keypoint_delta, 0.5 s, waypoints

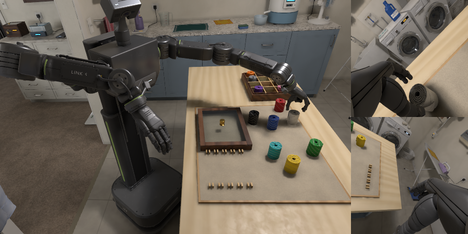R -86 453 510, 0 100 0, 75 0 -66, 81, tips 13 -10 103, 18 89 104, 3 90 105, -11 90 102, -24 88 86. L 526 631 887, 0 100 0, -99 0 16, 57, tips 13 -5 105, 20 -74 106, 5 -74 106, -8 -34 56, -18 -34 49. Base. Camera 723, -4 59 81, 100 7 0

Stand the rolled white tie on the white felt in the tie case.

R500500500 L500525500510501499489501502t499495500i500505500m500507500r500500500l501501501
